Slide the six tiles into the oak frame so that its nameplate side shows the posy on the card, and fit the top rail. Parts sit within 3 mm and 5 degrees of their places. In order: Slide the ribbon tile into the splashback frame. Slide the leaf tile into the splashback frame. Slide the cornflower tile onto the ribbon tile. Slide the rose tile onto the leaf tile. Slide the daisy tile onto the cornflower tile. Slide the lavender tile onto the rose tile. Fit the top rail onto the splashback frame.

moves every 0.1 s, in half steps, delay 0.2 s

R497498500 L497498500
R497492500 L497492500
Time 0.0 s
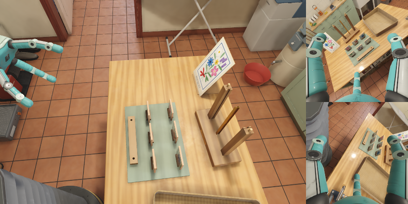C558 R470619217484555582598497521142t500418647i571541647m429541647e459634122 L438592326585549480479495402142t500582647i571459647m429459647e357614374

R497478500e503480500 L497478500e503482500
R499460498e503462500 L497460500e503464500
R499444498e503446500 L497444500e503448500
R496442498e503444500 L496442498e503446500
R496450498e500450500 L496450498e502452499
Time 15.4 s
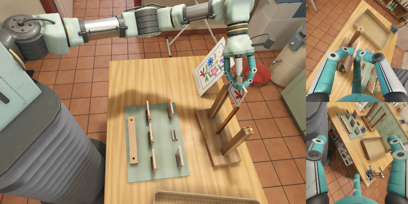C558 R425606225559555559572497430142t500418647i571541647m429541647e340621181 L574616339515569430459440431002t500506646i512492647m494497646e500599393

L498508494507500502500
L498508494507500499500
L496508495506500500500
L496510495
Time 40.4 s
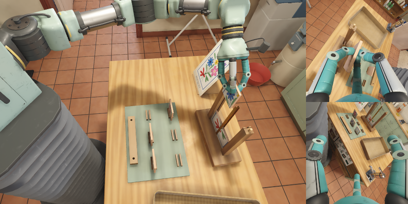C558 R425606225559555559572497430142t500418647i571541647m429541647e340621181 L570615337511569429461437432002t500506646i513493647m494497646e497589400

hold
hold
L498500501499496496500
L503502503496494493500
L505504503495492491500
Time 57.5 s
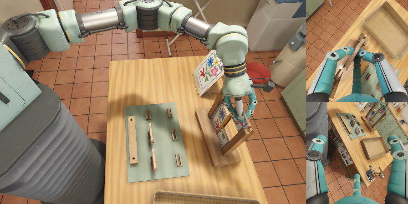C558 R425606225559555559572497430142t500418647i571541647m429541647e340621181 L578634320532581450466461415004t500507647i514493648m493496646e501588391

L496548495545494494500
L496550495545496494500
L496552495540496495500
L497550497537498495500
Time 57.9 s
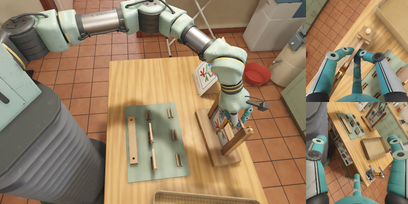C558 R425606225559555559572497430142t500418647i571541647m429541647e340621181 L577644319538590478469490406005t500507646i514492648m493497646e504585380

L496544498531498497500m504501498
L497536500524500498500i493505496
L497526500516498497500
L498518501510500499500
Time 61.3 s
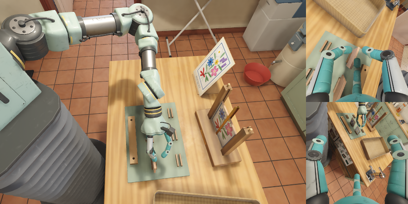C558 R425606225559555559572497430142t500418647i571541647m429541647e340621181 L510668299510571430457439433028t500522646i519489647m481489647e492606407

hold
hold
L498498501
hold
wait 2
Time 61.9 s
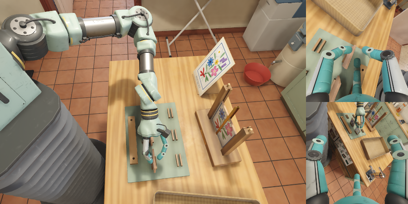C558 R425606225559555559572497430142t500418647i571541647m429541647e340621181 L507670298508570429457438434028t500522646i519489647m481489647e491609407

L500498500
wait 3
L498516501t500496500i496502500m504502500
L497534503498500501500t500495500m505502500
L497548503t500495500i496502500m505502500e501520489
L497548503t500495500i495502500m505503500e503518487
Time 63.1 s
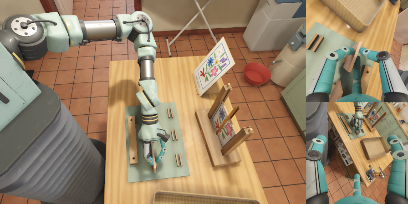C558 R425606225559555559572497430142t500418647i571541647m429541647e340621181 L507680298508569428458437435013t500514647i513492647m488493647e491613405

Lt500495500i500500499m500500499
Lt500494499
Lt500497499i497501498m501500499
Lt500495497i489506495m509505496
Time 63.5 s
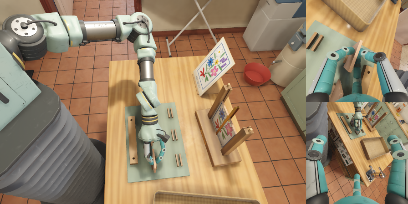C558 R425606225559555559572497430142t500418647i571541647m429541647e340621181 L507681298508569428458437435008t500509647i514493648m491495647e491614405

Lt500490494i482510490m516509491
Lt500486491i477512486m520511487
Lm518509489
L498496501i479511487m517509488
L498490501i480511488
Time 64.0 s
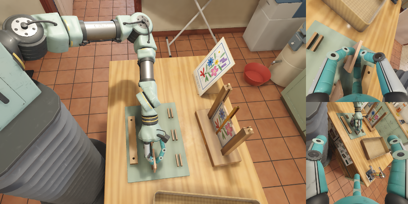C558 R425606225559555559572497430142t500418647i571541647m429541647e340621181 L507682298508569428458437435002t500507646i512493647m494498645e491614404

L498482501
L497472500
L500464503
L513452510
L531440518
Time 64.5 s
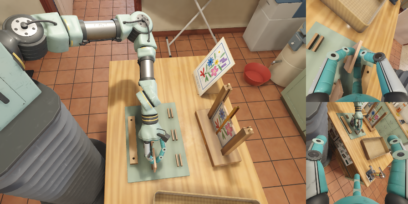C558 R425606225559555559572497430142t500418647i571541647m429541647e340621181 L507679298508569428458437435002t500507646i512493647m494498645e491613405

L553428529
L566422538
L576416544
L578416544500498500500
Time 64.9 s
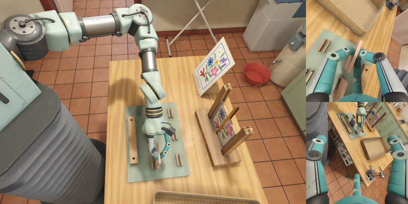C558 R425606225559555559572497430142t500418647i571541647m429541647e340621181 L512670301508569429458437434002t500507646i512493647m494498645e491606408

L580416545
L580418545500498500500
L580418545500496500500
L580418545
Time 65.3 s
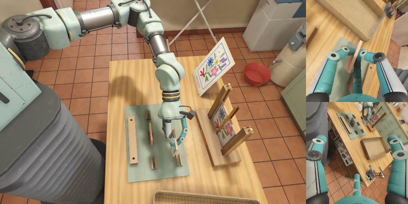C558 R425606225559555559572497430142t500418647i571541647m429541647e340621181 L527655308508570429459437434002t500507646i512493647m494498645e490598412

L580420548502496499500
L579418551500496497500
L578420552
L577422555499496498500
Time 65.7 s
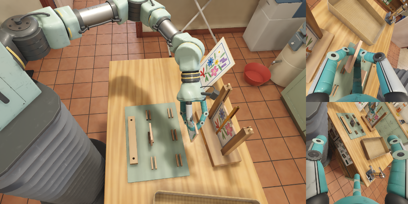C558 R425606225559555559572497430142t500418647i571541647m429541647e340621181 L544639318510570429460438433002t500507646i512493647m494498645e490593412

L576422556
L574424560
L567430556
L562440550502498499500
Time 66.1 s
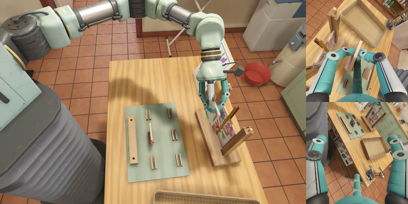C558 R425606225559555559572497430142t500418647i571541647m429541647e340621181 L557627327512569429461437433002t500507646i512493647m494498645e492590410

L549452537
L536464527
L518478516
hold
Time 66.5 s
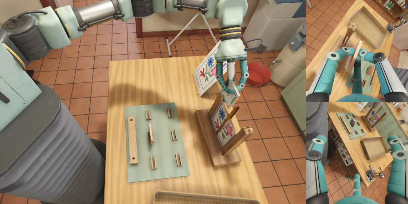C558 R425606225559555559572497430142t500418647i571541647m429541647e340621181 L569616336512569429461437432002t500507646i512493647m494498645e496585403

hold
hold
L497498500
hold
L500500500499500498500
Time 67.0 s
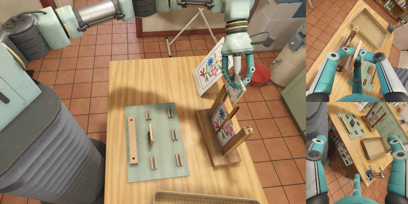C558 R425606225559555559572497430142t500418647i571541647m429541647e340621181 L571614338513569429461438432002t500507646i512493647m494498645e497583400

L501502502496500493500
L505504503495498488500
L507504505494498487500
L507504505494498490500
L507506505493500495500
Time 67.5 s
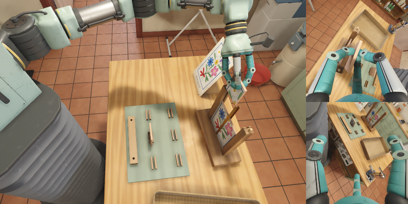C558 R425606225559555559572497430142t500418647i571541647m429541647e340621181 L572614338515568428459438433002t500507646i512493647m494498645e496584402

L507506505495500497500
L505506503
L501508502497500500500
L498508501
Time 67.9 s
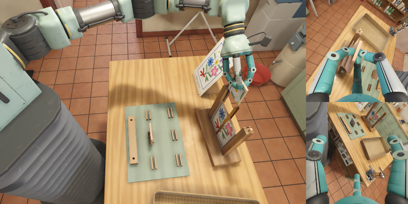C558 R425606225559555559572497430142t500418647i571541647m429541647e340621181 L574616339518564426457437435002t500507646i512493647m494498645e496586403

L498508501
L497506503
L497504505
L497504505503500500500
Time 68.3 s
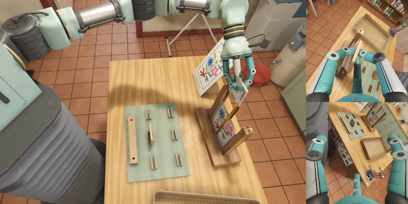C558 R425606225559555559572497430142t500418647i571541647m429541647e340621181 L575618339518563425457437436002t500507646i512493647m494498645e496588402

L496504501506500500500
Re502496499 L497506497508500501500e507490489
L498508494508500501500
L498508494508500501500
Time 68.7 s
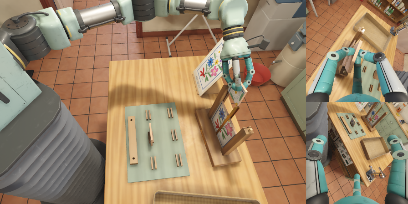C558 R425606225559555559572497430142t500418647i571541647m429541647e340621181 L575619340518565426457437435002t500507646i512493647m494498645e496588402

L496508495
L497510497504500499500
L497512497503500500500
L499508498503500500500
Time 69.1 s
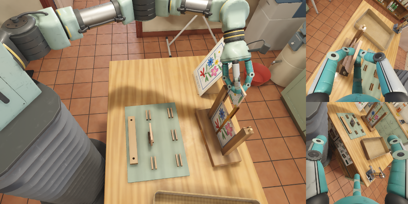C558 R425606225559555559572497430142t500418647i571541647m429541647e339621181 L575621339518568429457440432002t500507646i512493647m494498645e497587401

L497504500
hold
hold
hold
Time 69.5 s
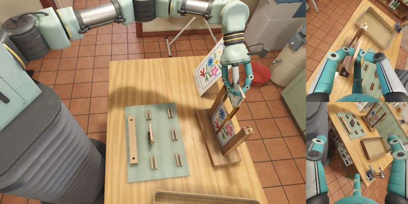C558 R425606225559555559572497430142t500418647i571541647m429541647e339621181 L575624338518569430457441431002t500507646i512493647m494498645e497587400

hold
hold
hold
L494494500
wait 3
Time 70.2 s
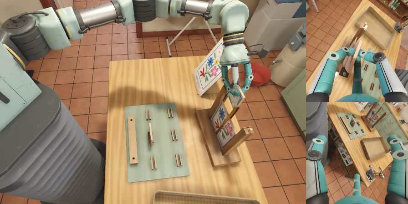C558 R425606225559555559572497430142t500418647i571541647m429541647e339621181 L575624338518569430457441431002t500507646i512493647m494498645e497587400

L496506501503496497500
L494516500505492496500t500490495i484509491m514506492
L494526500506486492500t500492496i487508493m511505494
L493530498508484491500t500494497i489506495m509504496
L494536500511484488500t500495497i490505495m507503496
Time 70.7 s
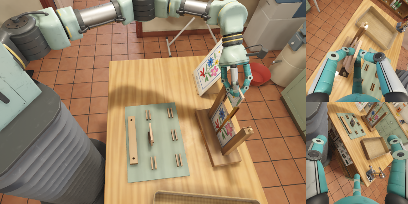C558 R425606225559555559572497430142t500418647i571541647m429541647e339621181 L575625338520570432458443429002t500507646i512493647m494498645e496588402

L495538497512484490500t500495498i491505496m506502497
L495536497514486491500t500496498i492505496
L495532497512490493500i492504496m505501498
L496524498509494495500t500497498i492504496
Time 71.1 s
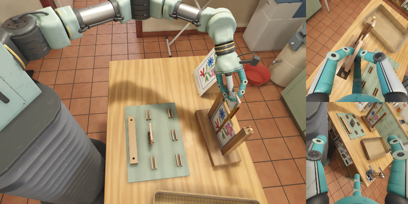C558 R425606225559555559572497430142t500418647i571541647m429541647e339621181 L575632338531573439462450422004t500508646i513493648m494498646e494590407

L497518500506496498500m504501498
Li493504496
Lt500497499
hold
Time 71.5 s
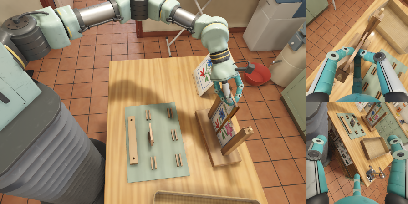C558 R425606225559555559572497430142t500418647i571541647m429541647e339621181 L575637338536575445465456417004t500508646i513492648m493498646e493591408

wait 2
Lm504500499
L497496500t500501499i496502497m500498499
L497494500t500508500i502499499m493494501
L497490500t500513500i505497499m488492501
L498480501t500513500i506497499m488492501
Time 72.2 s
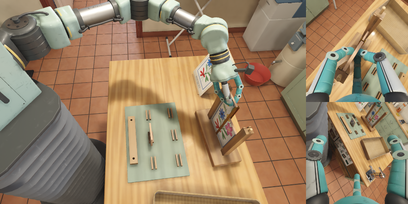C558 R425606225559555559572497430142t500418647i571541647m429541647e339621181 L574638338536575445465457417006t500509646i514492647m493497646e493590408

L497470503t500507501
L497460503t500502500i502499500m497498500
L492456499
L465476495498502501500
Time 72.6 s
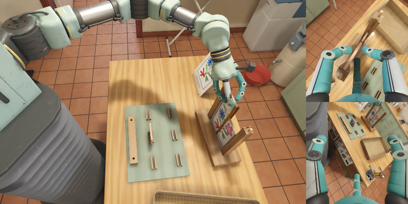C558 R425606225559555559572497430142t500418647i571541647m429541647e339621181 L575634338536575445465457417028t500522647i519489646m481489646e493590408

L433504491497504503500
L404534489495508504500
L389548486494510508500
L383556485492512509500
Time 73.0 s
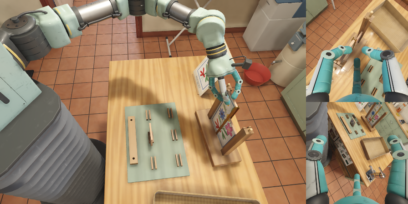C558 R425606225559555559572497430142t500418647i571541647m429541647e339621181 L567632337535575444464456418028t500522646i519489646m481489646e491588411

L385558484491514511500
L387560483489514512500
L387560483490514513500
L384562483490514513500
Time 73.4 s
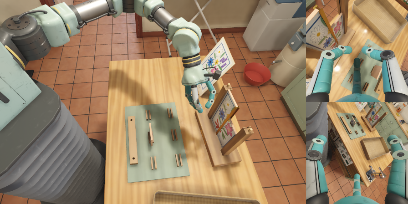C558 R425606225559555559572497430142t500418647i571541647m429541647e339621181 L547642334527574438461450423028t500522646i519489646m481489646e483592420

L384562483489516512500
L384562483491514511500
L388560482492512509500e486510512
L396560485495508507500e491508508
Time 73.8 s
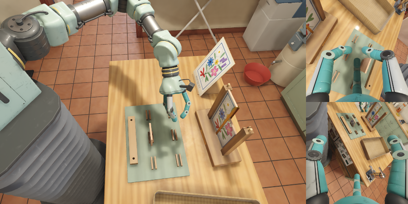C558 R425606225559555559572497430142t500418647i571541647m429541647e339621181 L526654330515571432458442430028t500522646i519489646m481489646e478595426

L410560489495506504500e494508505
L432554494497504503500
L456542498
L477526498
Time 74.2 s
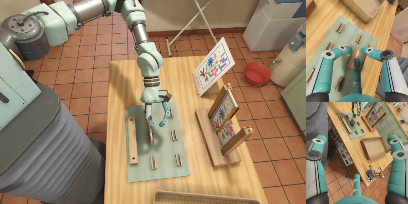C558 R425606225559555559572497430142t500418647i571541647m429541647e339621181 L508665328510570429457438434028t500522646i519489646m481489646e475596428

hold
hold
hold
hold
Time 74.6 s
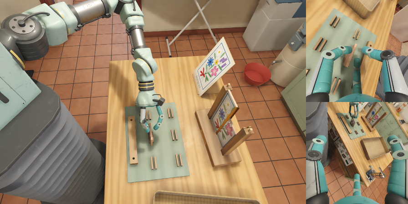C558 R425606225559555559572497430142t500418647i571541647m429541647e339621181 L504670327509569428457438434028t500522646i519489646m481489646e475598428

hold
L498498501
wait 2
L498518501t500496500i496502500m504502500
L498536501500500503500
L497548503t500496500i496502500m504502500
L498546501t500496500i496502500m504502500
L498536501t500496500i496502500m504502500
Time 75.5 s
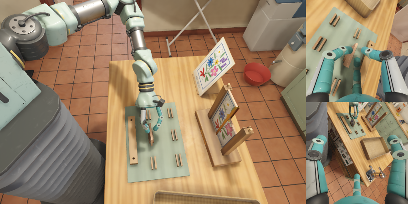C558 R425606225559555559572497430142t500418647i571541647m429541647e339621181 L504673327508569429458437434022t500519646i517490647m483490646e476599427

L498524501t500496500i496503500m504502500
Lt500496500i496503500m504503500
L496504501t500496500i500501500m504503500
Lt500495500m501500500
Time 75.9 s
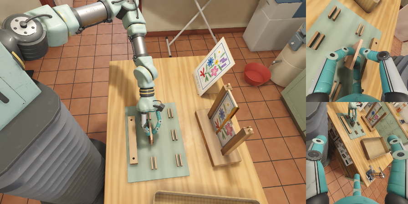C558 R425606225559555559572497430142t500418647i571541647m429541647e339621181 L504681327508569428458437435013t500514646i513492647m487493647e478602425

L497500500t500495500i500499499m500499500
Lt500495500m499499500
Lt500494500
Lt500497498i494503498m505503498
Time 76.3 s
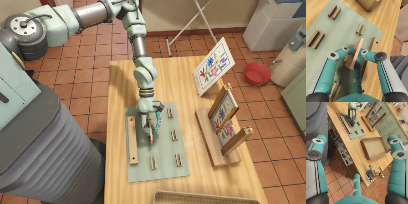C558 R425606225559555559572497430142t500418647i571541647m429541647e339621181 L504681327508569428458437435009t500510647i514493647m490494647e478602425

L498496501t500492495i486507493m512507493
Lt500488491i480511488m518510488
Lt500487491i479511487m516509489
L497490500i480512488m516509490
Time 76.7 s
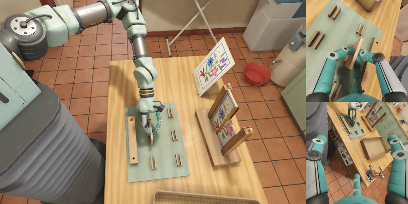C558 R425606225559555559572497430142t500418647i571541647m429541647e339621181 L504681327508569428458437435005t500507647i513493647m492496645e478602425

L497484500t500488493
L497472500m515508490
L500464500
L519448497
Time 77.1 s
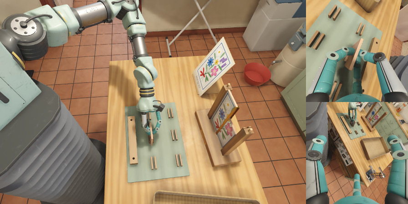C558 R425606225559555559572497430142t500418647i571541647m429541647e339621181 L504680327508569428458437434002t500507645i512493646m494497645e477601425

L539436493
L565422490
L581416487
L593412487500498500500
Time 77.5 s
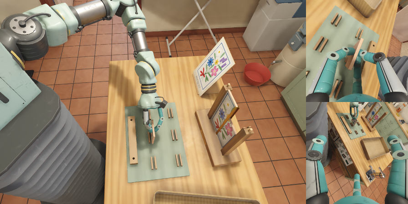C558 R425606225559555559572497430142t500418647i571541647m429541647e339621181 L507672327508569429458437434002t500507646i512493646m494498644e477599426

L596412487
L599412487
L599412487499498498500e541480458
L599412490500496497500
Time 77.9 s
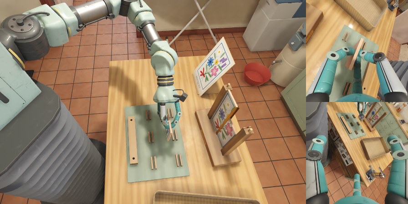C558 R425606225559555559572497430142t500418647i571541647m429541647e339621181 L523657325508570429459437434002t500507646i512493646m494498644e480596423

L600414492
L599414493502496499500
L599412493500496500500
L597410494500494500500
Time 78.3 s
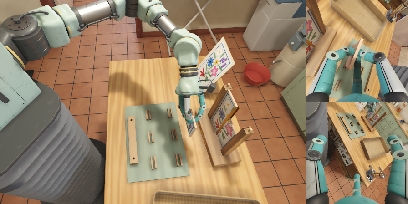C558 R425606225559555559572497430142t500418647i571541647m429541647e339621181 L542642323510570429459438433002t500507646i512493646m494498644e487593415

L596410496
L590414495500496497500
L580422493
L563438494
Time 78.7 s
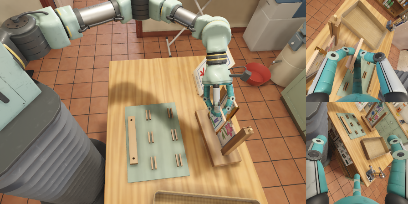C558 R425606225559555559572497430142t500418647i571541647m429541647e339621181 L560626321511570429461437433002t500507646i512493646m494498644e495588404

L545454494
L524474498
hold
Li480512487
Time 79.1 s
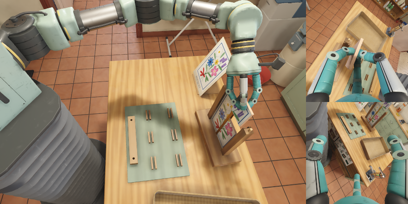C558 R425606225559555559572497430142t500418647i571541647m429541647e339621181 L573615320512569429461438432002t500507646i512493646m494498644e501582390

hold
L497496503
hold
L500500503499498496500
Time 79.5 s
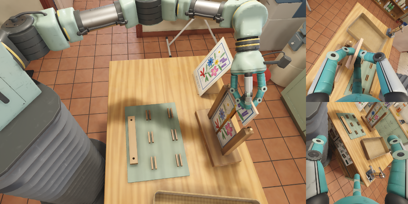C558 R425606225559555559572497430142t500418647i571541647m429541647e339621181 L575614320512570429461438432002t500507646i512493646m494498644e502581388

L503504503497498490500
L505506506494498487500
L505506506494498490500
L506506508494498492500
